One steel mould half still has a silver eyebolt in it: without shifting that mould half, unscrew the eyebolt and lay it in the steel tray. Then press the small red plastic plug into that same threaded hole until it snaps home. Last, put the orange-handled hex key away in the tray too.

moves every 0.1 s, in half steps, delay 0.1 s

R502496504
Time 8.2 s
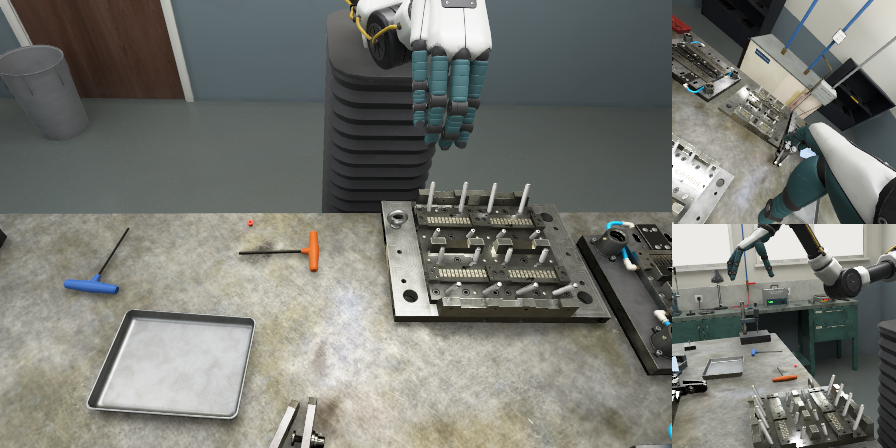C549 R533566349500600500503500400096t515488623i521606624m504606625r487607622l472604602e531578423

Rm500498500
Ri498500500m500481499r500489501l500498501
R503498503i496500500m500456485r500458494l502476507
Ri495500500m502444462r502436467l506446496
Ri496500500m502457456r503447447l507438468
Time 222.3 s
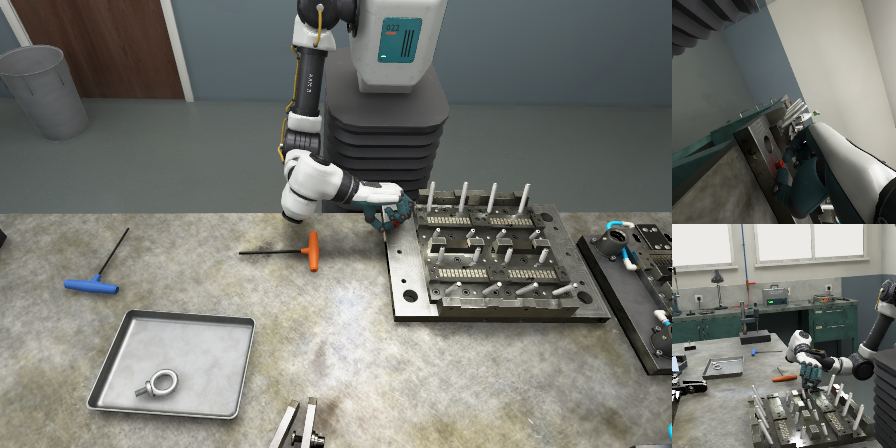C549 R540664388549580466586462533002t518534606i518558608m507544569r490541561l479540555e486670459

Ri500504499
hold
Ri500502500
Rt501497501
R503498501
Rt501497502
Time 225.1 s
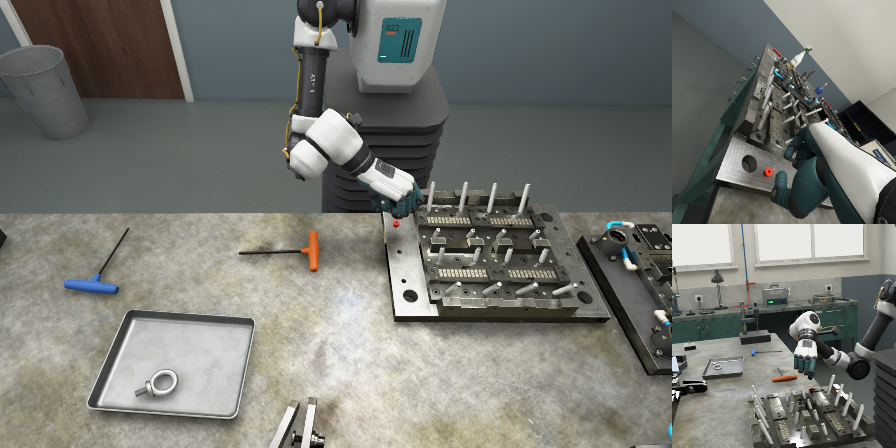C549 R538655389518598487594479473009t518530607i518564608m507543574r490540566l479539560e490667452

R501494502511514506500
R501496502506508504500
hold
hold
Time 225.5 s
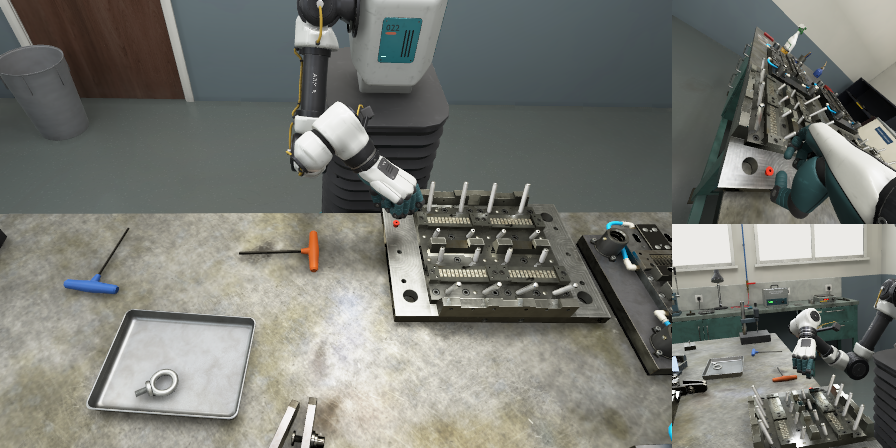C549 R537654390513599494591486462009t518530607i518564608m507543574r490540566l479539560e492665450

hold
Rt503501501i500502501m500500501
Rt524514502i498519509m499501514r500500505l500500501
Rt542531495i498547508m497529546r498509535l499500516
Rt544548482i504567493m497582545r493551554l493521540
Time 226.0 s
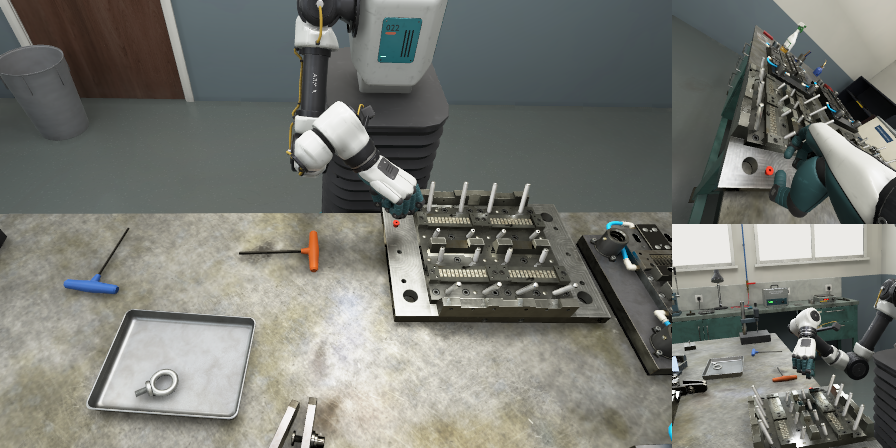C549 R537654390513599494591486461009t523532608i517569611m506543577r490540567l479539560e492665449

Rt524555470i509558482m499602517r492596532l483563537
Rt498548469i509534481m501580487r494596498l480578513
Ri507512490m501535481r498560477l486560491
Rt490513491i502499501m500508494l496525487
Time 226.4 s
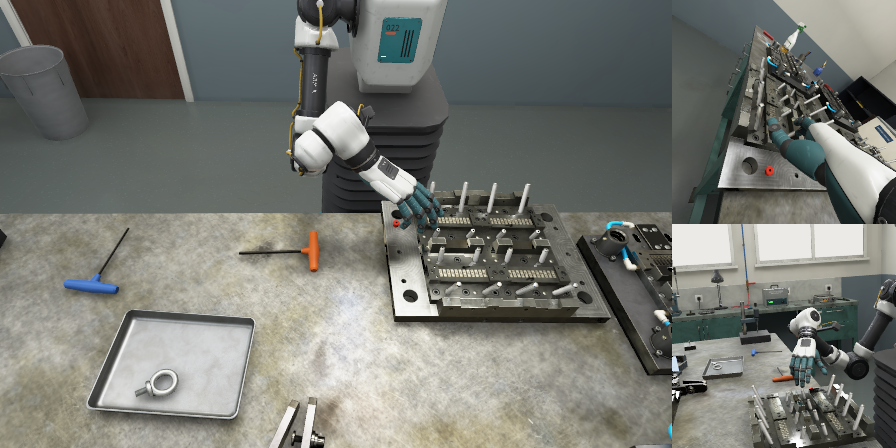C549 R537654390513599494591486461034t567590583i523639601m504639615r482624614l464592604e492665449

Rt497496504i495477519m499480512r500496503l500505497
Rt496479512i491445529m499432515r502455521l502483510
Rt486464513i493418522m501403483r506411505l511441508
Rt473455504i497428508m503420456r507409466l517424479
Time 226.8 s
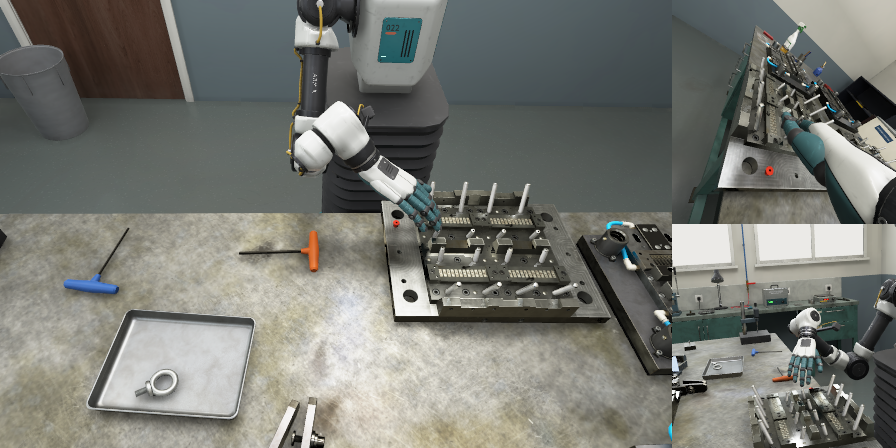C549 R537654390513599494591486461010t556597581i520620617m503623622r483631609l460614594e492665449

Rt471460495i501454497m502461453r505441450l514442462
Rt479476493i501482496l509478461
Rt489489496i500496499m500499492
Rt494497498i500497499r500500494l501500493
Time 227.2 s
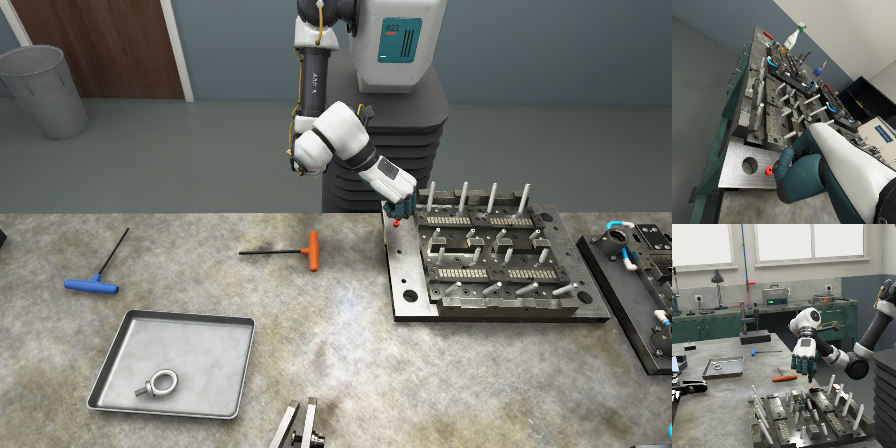C549 R537654390513599494591486461000t528548584i517551625m506544577r490540572l477539567e492665450

R503502501t497498499
R501514502
R501520502t499499499
R499520503
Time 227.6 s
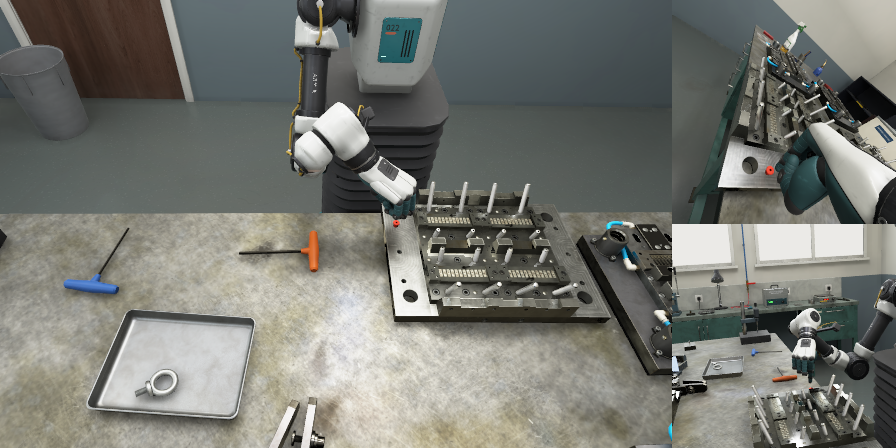C549 R537655390513599494591486461000t521544581i517548625m506544575r490540567l478539560e492666450

R501512502t500500499
R502508504
hold
R503500501
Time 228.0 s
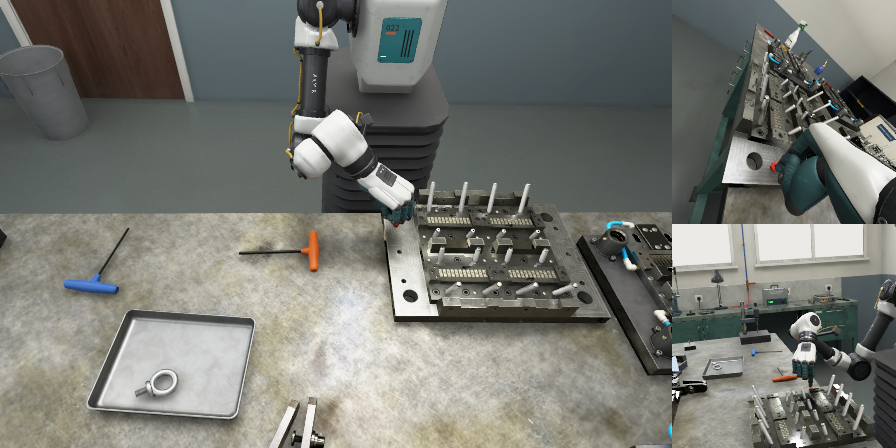C549 R537659390513599494591486461000t521544581i517548625m506544575r490540567l478539560e491667452

hold
R501498502
hold
hold
hold
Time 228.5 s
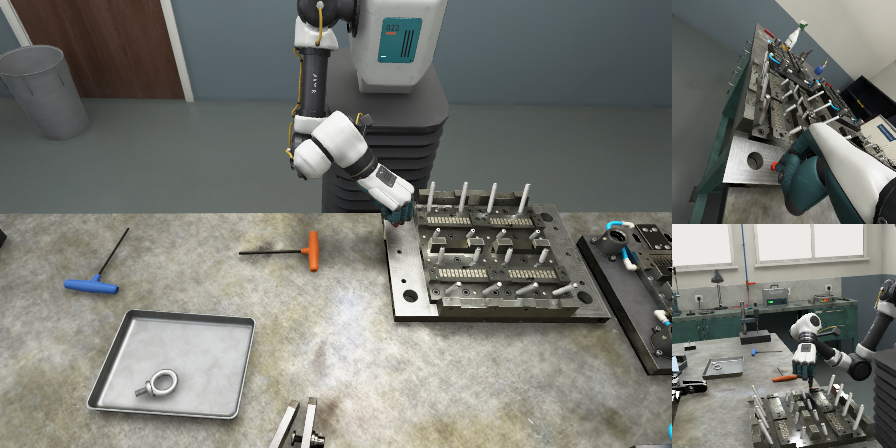C549 R537659390513599494591486461000t521544580i517548624m506544575r490540567l478539560e491667453

R503498501
hold
R503500501
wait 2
Ri500501500
hold
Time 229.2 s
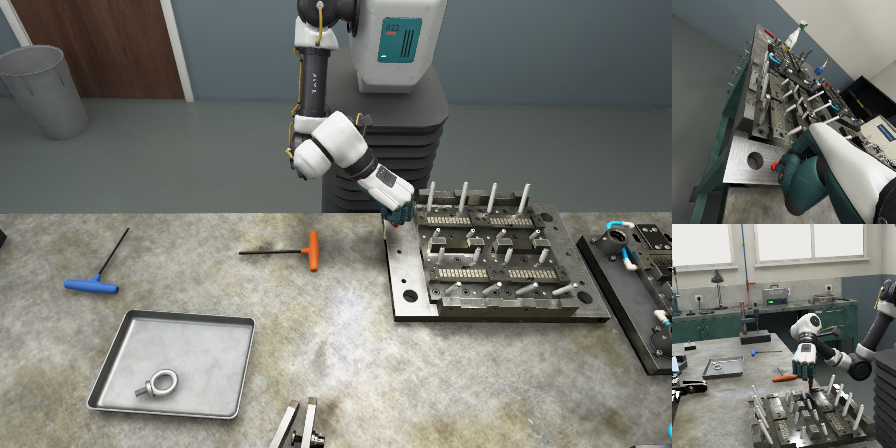C549 R537659390513599494591486461000t521544580i517547624m506544575r490540567l478539560e491667453

hold
hold
R501500502i500499500
R499502503
R499504503i500500501
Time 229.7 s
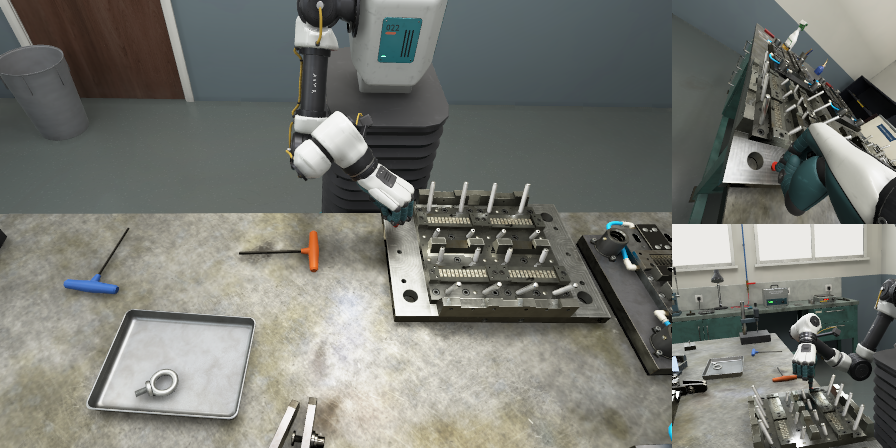C549 R537659390513599494591486461000t521544580i517548624m506544575r490540567l478539560e491667453

hold
Ri500501500
hold
R501502502i499502501
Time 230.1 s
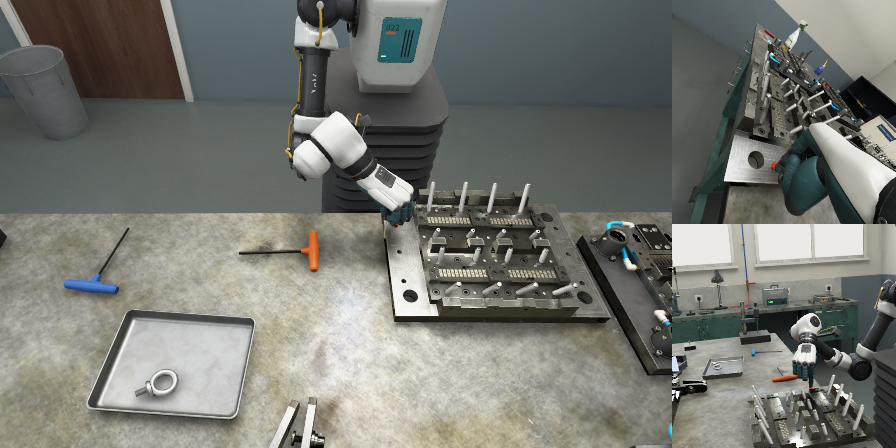C549 R537660390513599494591486461000t521544580i518547624m506544575r490540567l478539560e491667453

hold
hold
Ri499503501
Ri499502501
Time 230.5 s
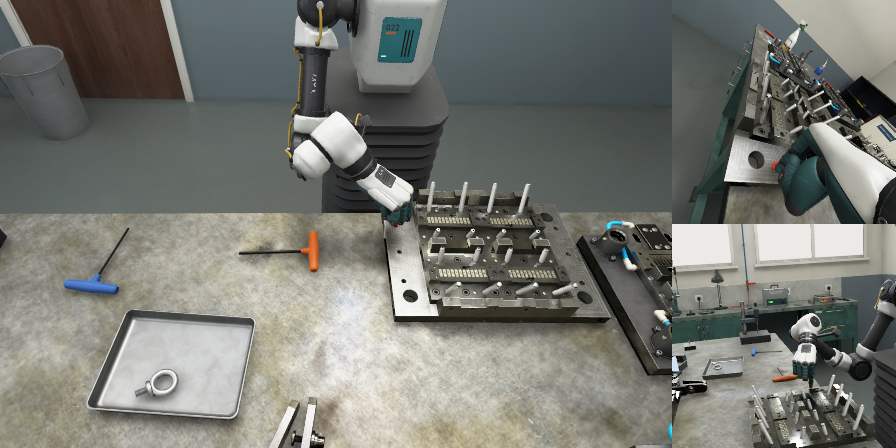C549 R537660390513599494591486461000t521544580i517547624m506544575r490540567l478539560e491667453

hold
R502502499i499503501
Ri499502501
R501502497
Ri499503501
R502502499
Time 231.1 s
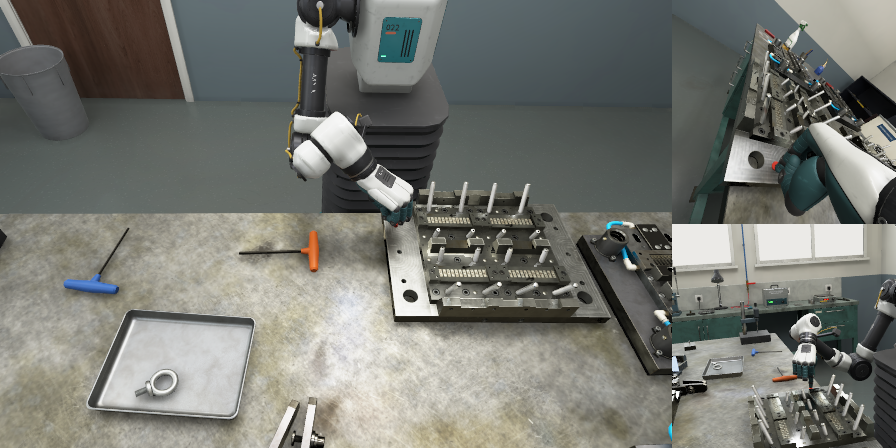C549 R537660390513599494591486462000t521544580i517547624m506544575r490540567l478539560e491667453

R502502499i499503501
Ri499504501
hold
Ri499505501
hold
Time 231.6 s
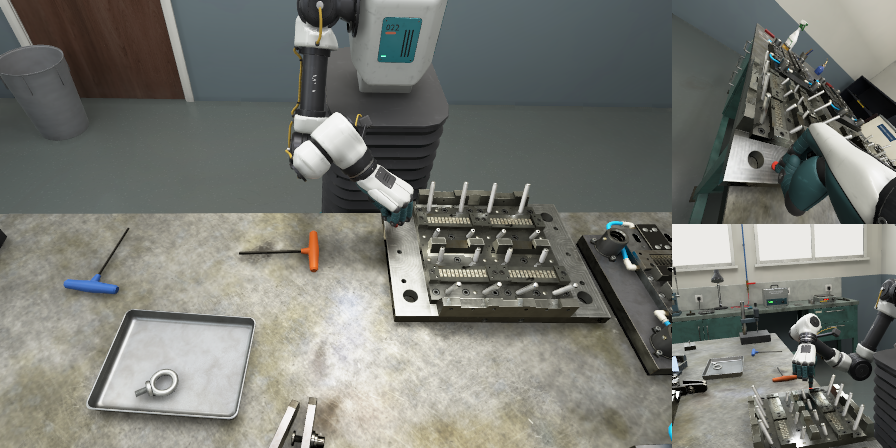C549 R537660390513599494591486462000t521544580i518546624m506544575r490540567l478539560e491667453

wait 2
R504500498i499506502
hold
Ri499507502
R504502500i498508502
hold
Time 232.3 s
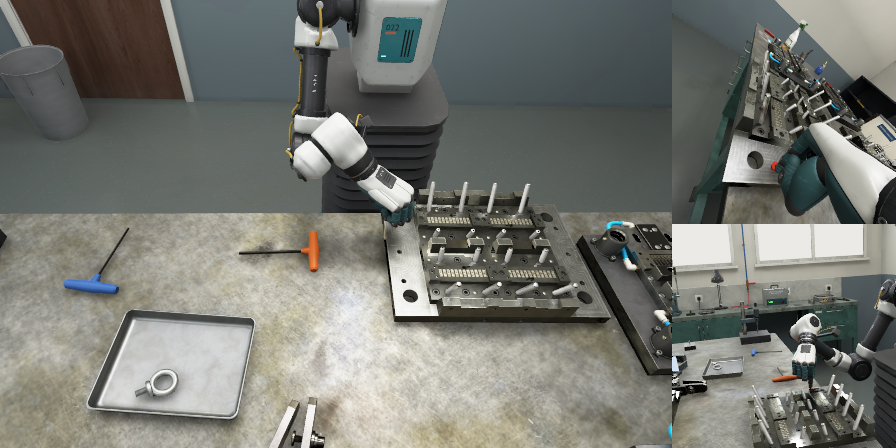C549 R537660389513599494591486461000t521544580i517547624m506544575r490540567l478539560e491667453

Ri498508502
hold
hold
Ri498509502
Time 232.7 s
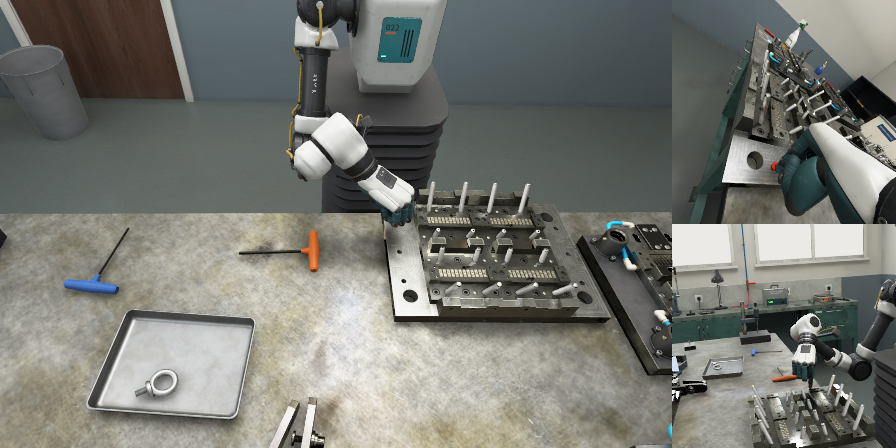C549 R537660389513599494591486461000t521544580i517546624m506544575r490540567l478539560e491667453

hold
R503502501i498509503
R503504501i498510503
R501506502
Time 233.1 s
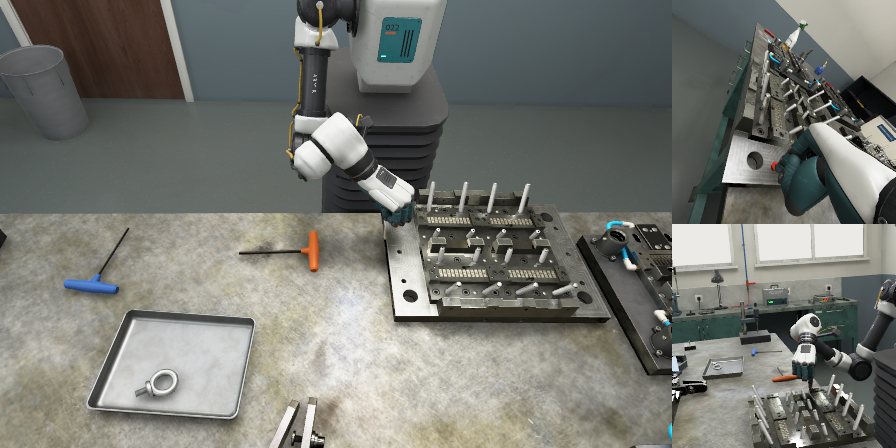C549 R537660389513599494591486462000t521544580i517547624m506544575r490540567l478539560e492667453

R501510502i498508502
R500512500
hold
hold
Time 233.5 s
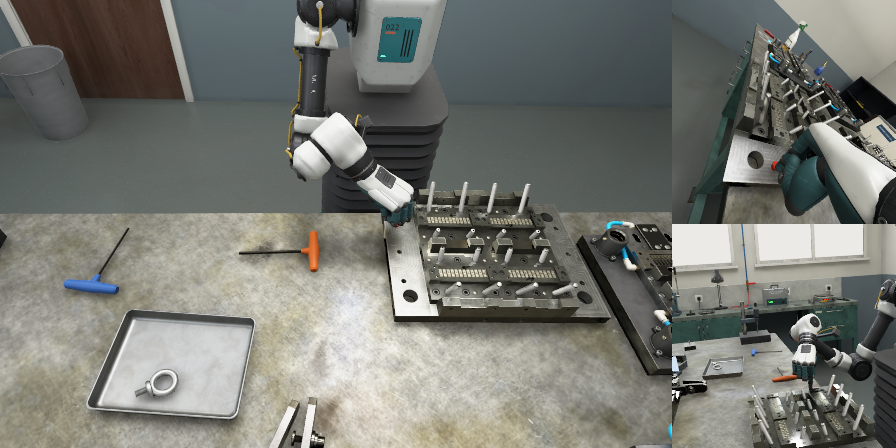C549 R537660389513599494591485462000t521544580i517549625m506544575r490540567l478539560e491667453

hold
hold
R500510500
hold
R498510501
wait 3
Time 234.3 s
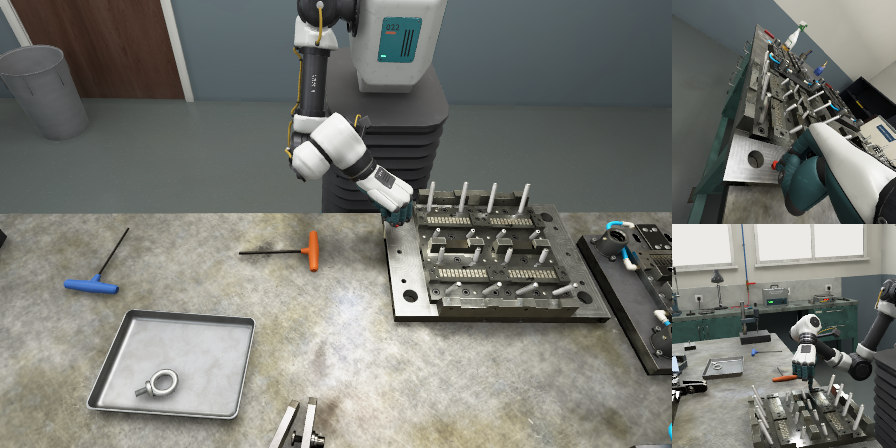C549 R537660390513599494591485462000t521544580i517549625m506544575r490540567l478539560e490667453

hold
Ri499506502
R498510501i499505501
hold
Ri499504501
R500512500i499502501
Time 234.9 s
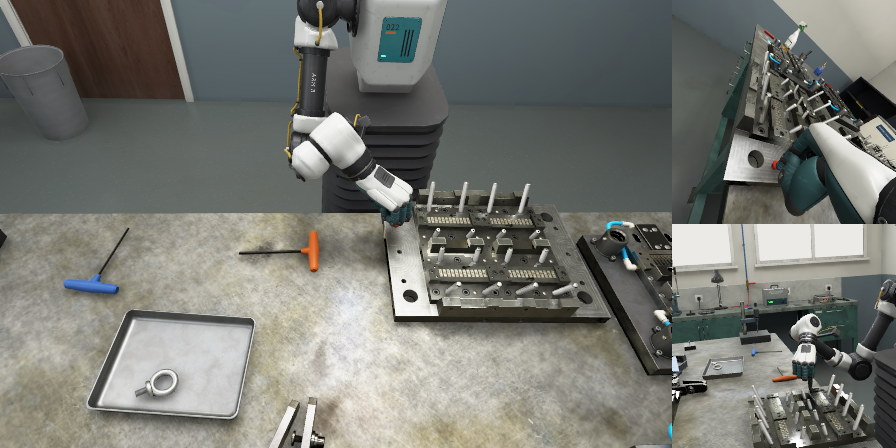C549 R537660390514599494591485462000t521544580i517551625m506544575r490540567l478539560e490667453

Ri500501501
hold
Ri499502501
hold
Ri499502500
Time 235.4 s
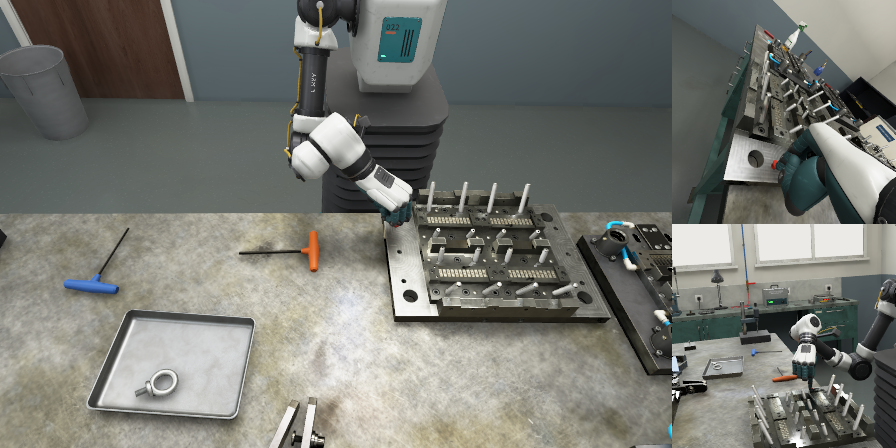C549 R536660390514599494591485462000t521544580i517551625m506544575r490540567l478539560e490667453

Ri500501500
R498512501
R496514502i500501500
R497516503i500501500
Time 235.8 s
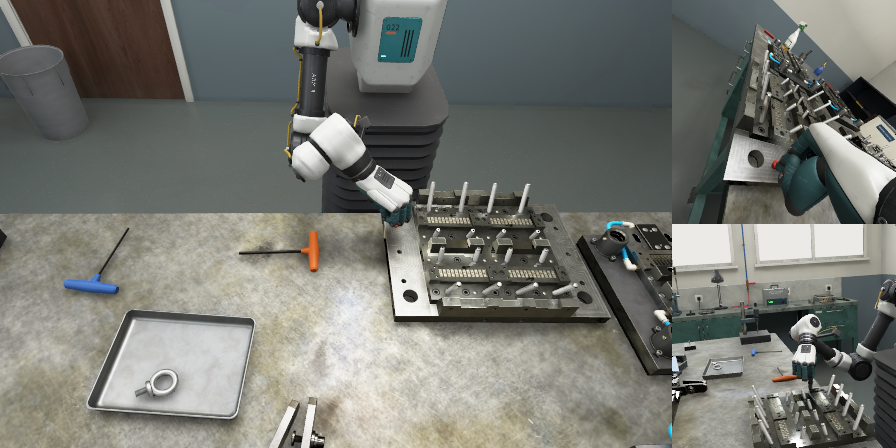C549 R537660389514599494591485462000t521544580i517549625m506544575r490540567l478539560e490668453

R497516503
hold
hold
hold
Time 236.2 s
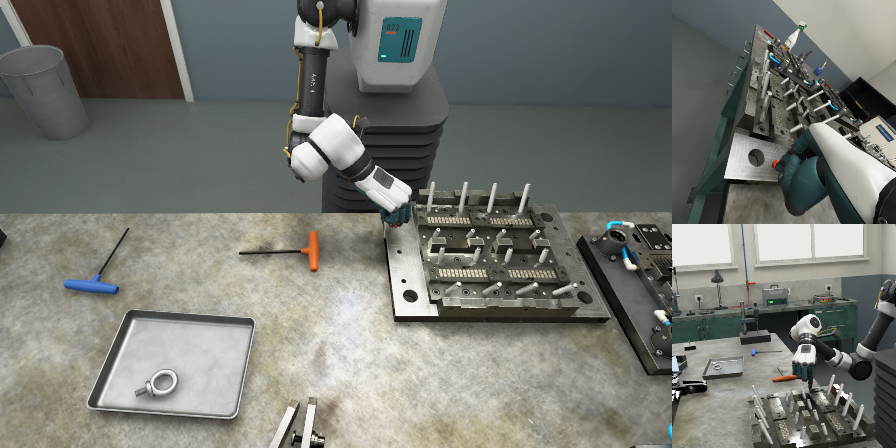C549 R536661390514599493591485462000t521544580i517549625m506544575r490540567l478539560e489668454

R497516503
R498518505
R498520505i500501500
R498522505
hold
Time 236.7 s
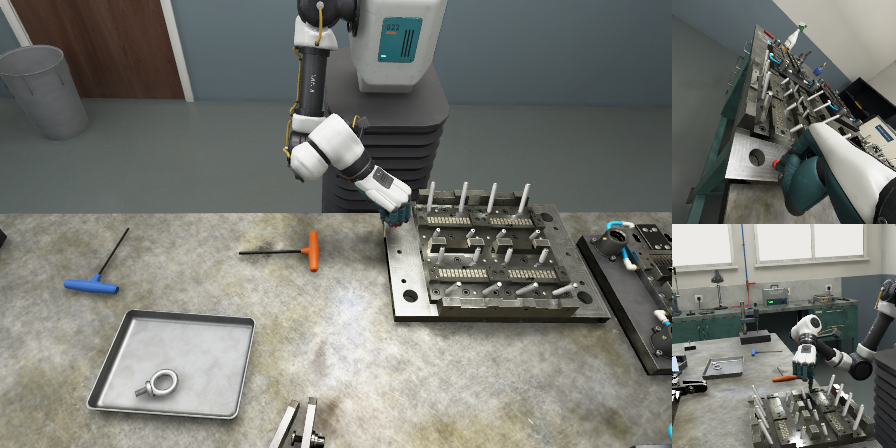C549 R536661390514599493591484462000t521544580i517549625m506544575r490540567l478539560e489668454

hold
hold
R500522504i499500500
R498524505
R498526505i499500500
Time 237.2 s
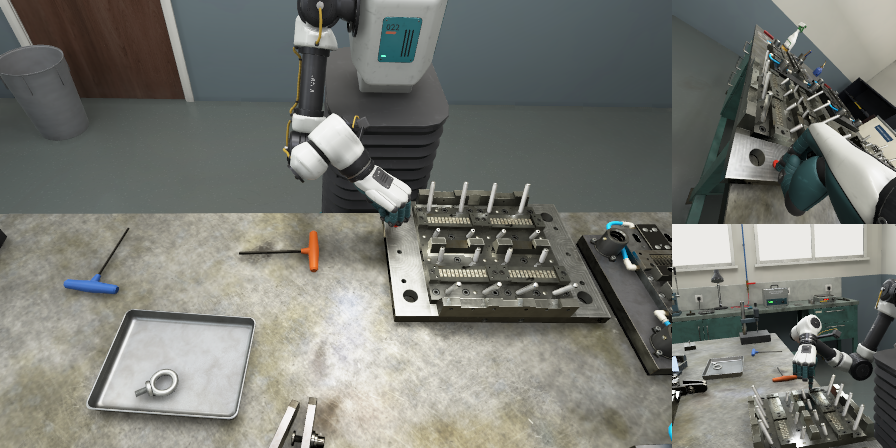C549 R536661390514599493591484462000t521544580i517549625m506544575r490540567l478539560e489668454

R498528505i500499500
Ri500499500
hold
Ri500497499
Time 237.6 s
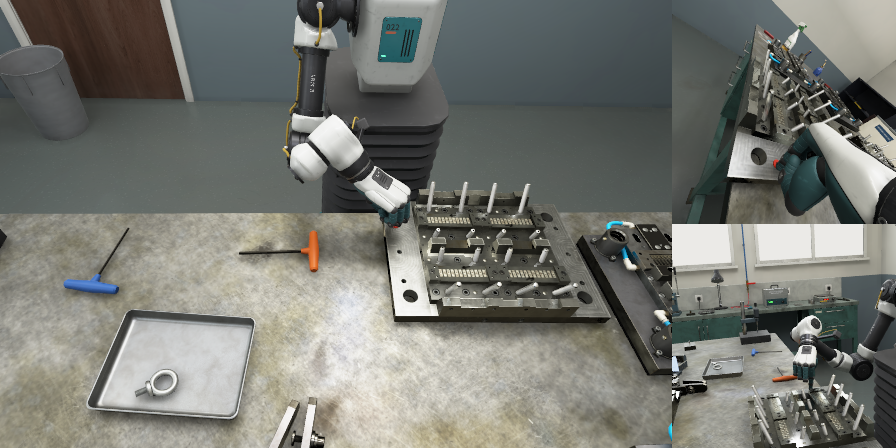C549 R536661390514599493591484462000t521544580i517551625m506544575r490540567l478539560e489668455

hold
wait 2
R500520504i501496498
R502508504
R503492503i501495498
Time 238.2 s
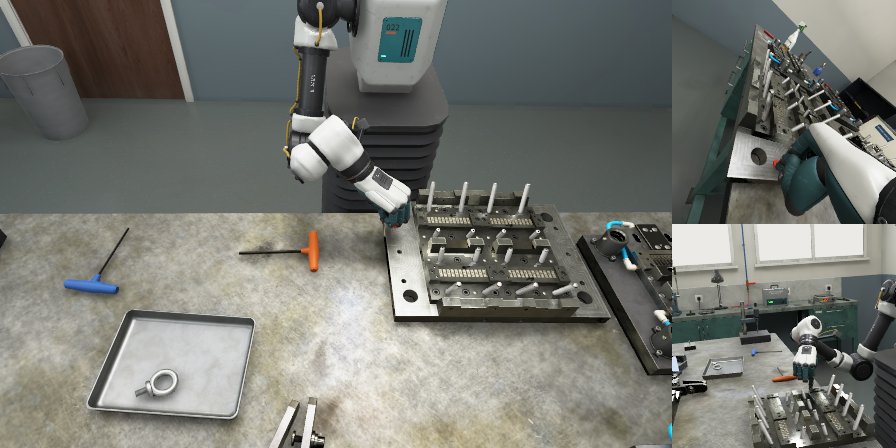C549 R536662390514599493591484462000t521544580i517550625m506544575r490540567l478539560e489668455

R505468502
R507444501i500498499
R509438501
R509450501
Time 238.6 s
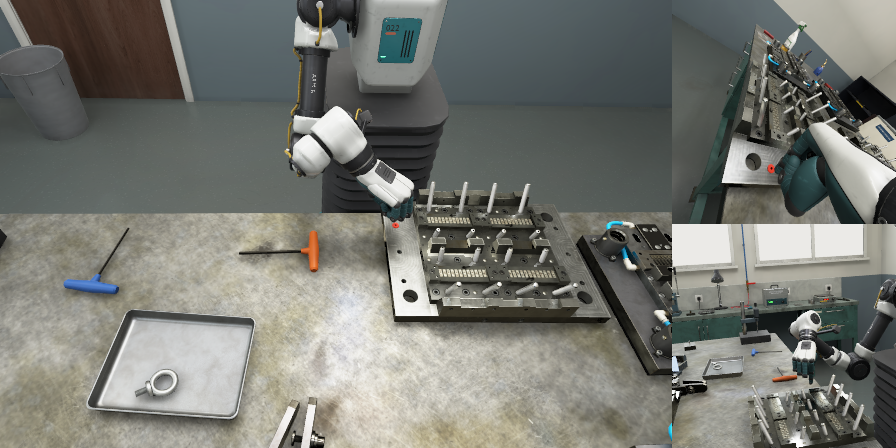C549 R537656390513599494591486461000t521543580i518544623m506544575r490540567l478539560e491667451

R506470500
R503486501
hold
hold
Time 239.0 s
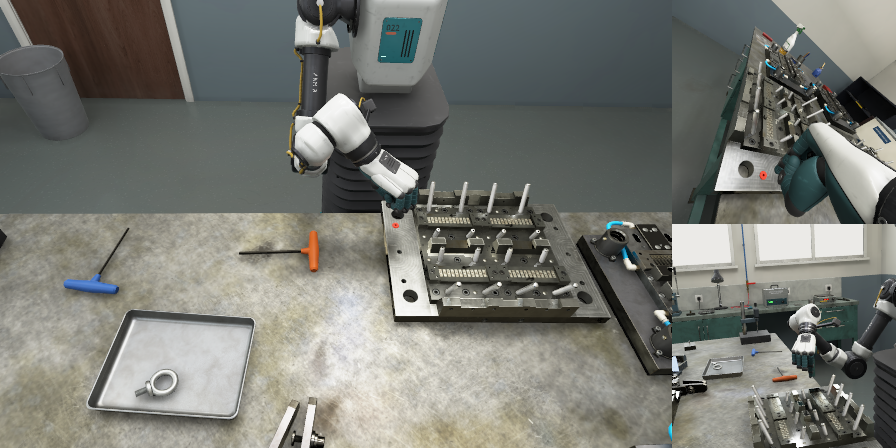C549 R537651390513599494591486461000t521543581i518544623m506544575r490540567l478539560e492664447

hold
Rt500501502i499504501
Rt499500516i498519505m500501511
Rt497483538i499539506m499512533
Rt495455542i502550502m499541547l501500500
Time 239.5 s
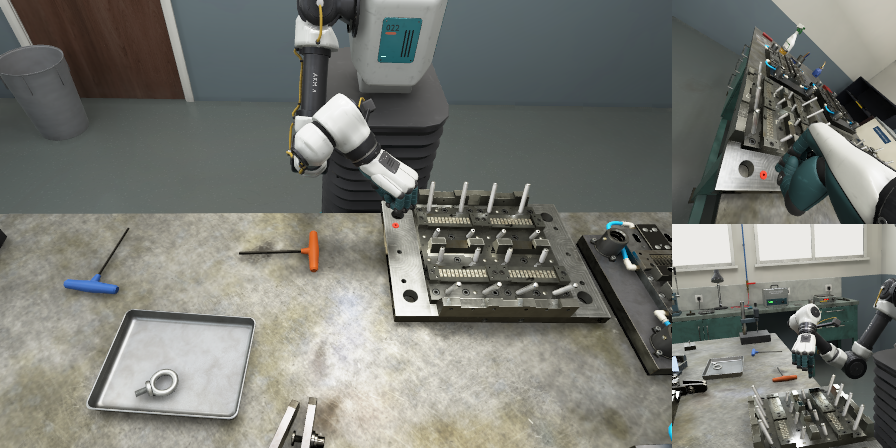C549 R537651390513599494591486461000t521544589i517552626m506543581r490540567l478539560e492664447

Rt495448527i506544497m499554538
Ri506528495m500547518
Rt499480498i505513497m502530504
Rm502514500
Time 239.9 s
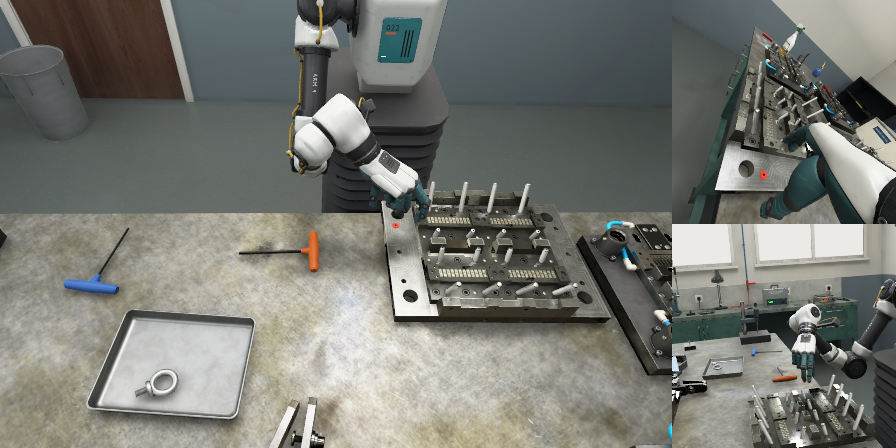C549 R537651390513599494591486461092t515493624i522603625m505597625r490540567l478538560e492664447

Ri501501500
hold
R496494500498498501500t500511501i500489501m500488500
R484492498497494503500t500516501i500488501m500488500
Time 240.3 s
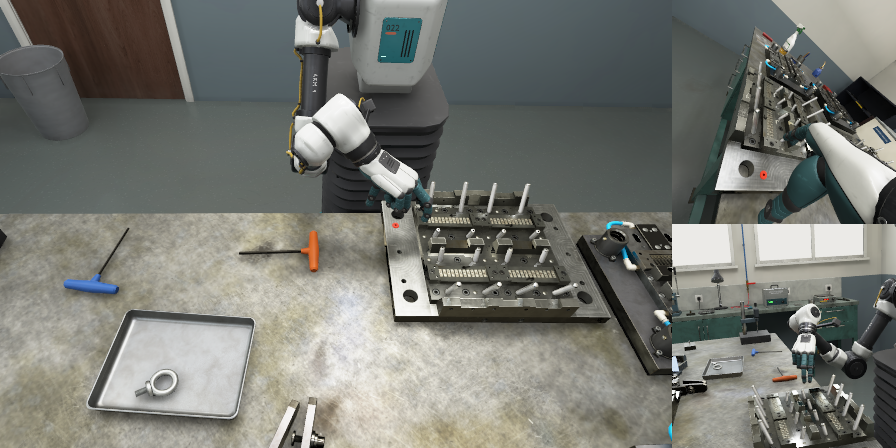C549 R537651390513599494591486461096t515488623i524605624m506606625r490540567l478538560e492664447

R463496494492488506500t500515501i500487500m500489500
R437508489489482509500t500512500i500490500m500488500
R415518483485476511500t500513500i500488500m500488500
R403522480481470512500t500514500i500488500m500488500
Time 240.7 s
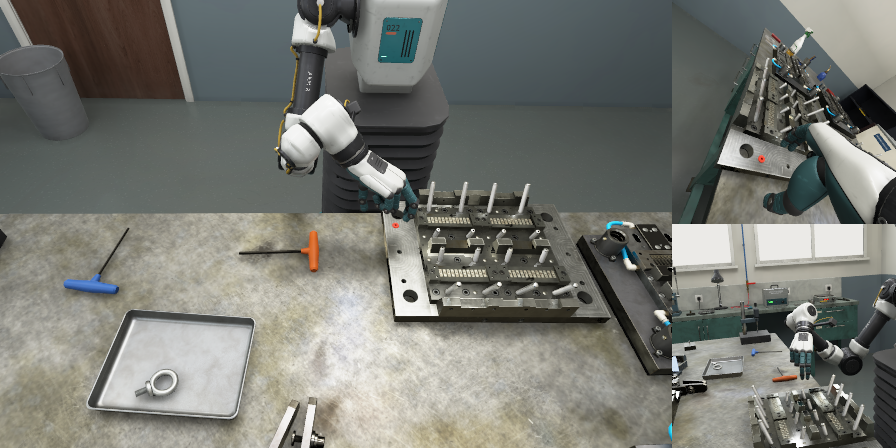C549 R529651388509599490595488470068t515506624i523589625m506590626r490540567l478538560e485663446

R398520478479468513500t500512500i500489500m500488500
R398514478480470515500t500499500i500497500m500495500
R399508477480472515500t500512498i500493499m500493498r500500498l501501499
R406506478479474513500t500502500i500495500m500495500r500500499
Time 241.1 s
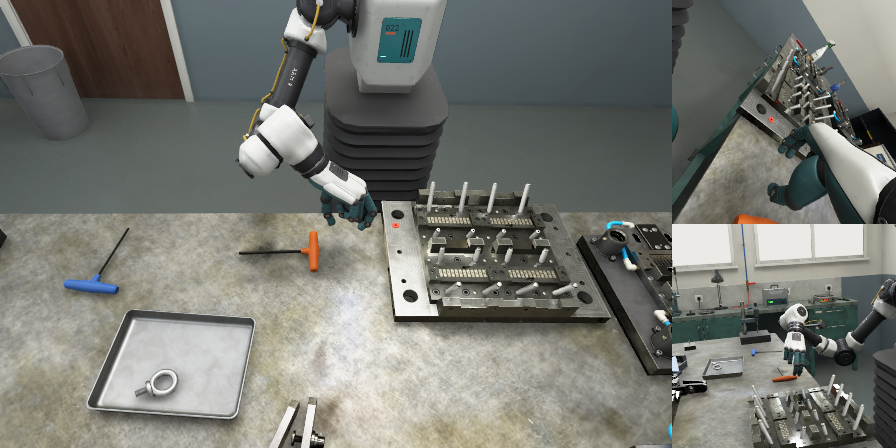C549 R509655383504598479599494491047t515516625i523578625m506578626r490540566l478538560e466658448

R423512482483480511500
R450520490488488507500t501512498i500493499m500493499
R477520497493494505500t503533489i499483496m499484495r500500497l500500498
R494510500t500499500i500501500m500501500r500500501l500500501
